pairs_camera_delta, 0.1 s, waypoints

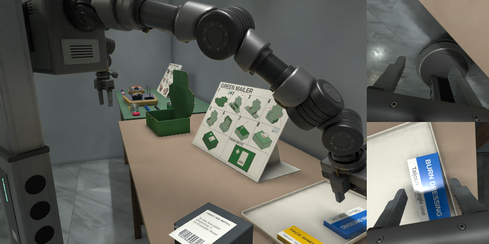R 398 191 643, 39 83 40, 42 23 -88, 70. L -390 -95 1407, 3 96 27, 74 16 -66, 70. Base. Camera 1200, -2 -96 -26

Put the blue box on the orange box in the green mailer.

R: position x=-1 y=+3 z=+1 rotation rx=+0.0 ry=+0.3 rz=-0.3 | L: position x=-1 y=+0 z=+1 | base forward=+0 left=+0 turn_left=-0.1
